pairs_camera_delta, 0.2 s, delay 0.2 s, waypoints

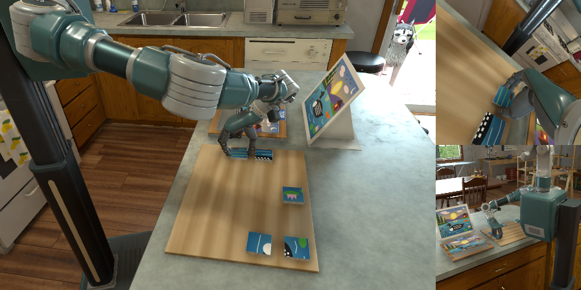R 59 16 864, 2 82 58, -99 -5 10, 47, tips 15 13 125, 24 74 125, 7 75 125, -10 41 64, -21 40 58. Base. Camera 1472, -2 -81 -58

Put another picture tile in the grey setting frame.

position x=-1 y=-5 z=-3 rotation rx=+0.3 ry=+0.3 rz=+0.5 grip=-15 thumb thumb_x=+0 thumb_y=+10 thumb_z=-1 index index_x=+0 index_y=-5 index_z=-1 middle middle_x=+0 middle_y=-4 middle_z=+0 ring ring_x=+0 ring_y=+0 ring_z=-4 little little_x=+0 little_y=+0 little_z=-3 | base forward=+0 left=+0 turn_left=+0.0
